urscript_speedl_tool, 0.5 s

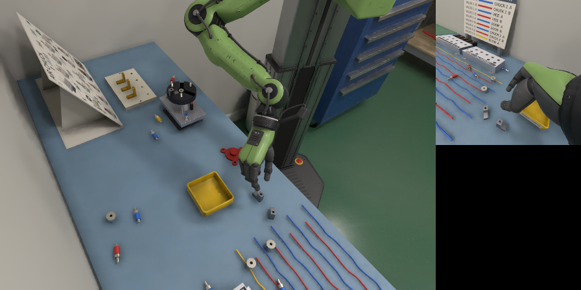R 148 627 417, 23 92 -31, -67 -8 -74, 15, tips 15 25 124, 15 68 126, 7 43 74, -10 40 66. Base. Camera 758, 4 76 65, 100 -6 0

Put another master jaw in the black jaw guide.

speedl(in_tool([-0.036, -0.060, 0.014, 0.04, -0.21, 0.29]), a=5)
rq_move(214)
set_thumb([0.000, 0.000, 0.000])
set_index([0.000, 0.000, 0.000])
set_middle([0.000, 0.000, 0.000])
set_ring([0.000, 0.000, 0.000])
set_base([0.000, 0.000, 0.000])
